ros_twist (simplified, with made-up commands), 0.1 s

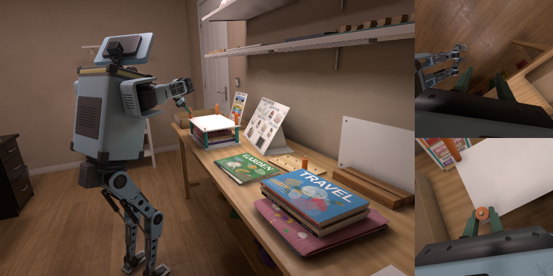R 586 -16 185, 38 -44 -82, -75 -66 1, 23. L 361 299 292, 0 -2 -100, 100 -2 0, 50. Base. Camera -669 -1200 535, 73 61 -31, 62 -78 -7

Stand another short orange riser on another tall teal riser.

right_twist: {linear: {x: 0.000, y: 0.000, z: 0.000}, angular: {x: -0.01, y: -0.03, z: 0.00}}
right_gripper: {position: 0.046}
left_twist: {linear: {x: 0.000, y: 0.000, z: 0.000}, angular: {x: 0.00, y: 0.00, z: 0.00}}
left_gripper: {position: 0.050}
cmd_vel: {linear: {x: 0.000, y: 0.000}, angular: {z: 0.00}}
